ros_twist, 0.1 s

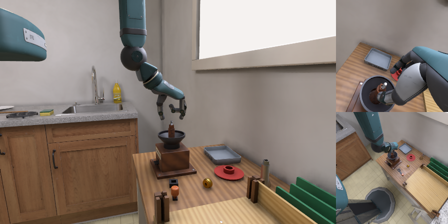R 521 54 1045, 10 29 -95, 95 -32 0, 32, tips 15 14 124, 15 79 125, 7 44 74. Base. Camera 271 -562 1189, 35 92 -19, 93 -36 -1

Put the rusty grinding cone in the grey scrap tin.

twist: {linear: {x: -0.003, y: 0.002, z: -0.120}, angular: {x: 0.00, y: 0.00, z: 0.00}}
gripper: {position: 0.033}
thumb: {thumb_x: 0.000, thumb_y: 0.000, thumb_z: 0.000}
index: {index_x: 0.000, index_y: 0.000, index_z: 0.000}
middle: {middle_x: 0.000, middle_y: 0.000, middle_z: 0.000}
cmd_vel: {linear: {x: 0.000, y: 0.000}, angular: {z: 0.00}}
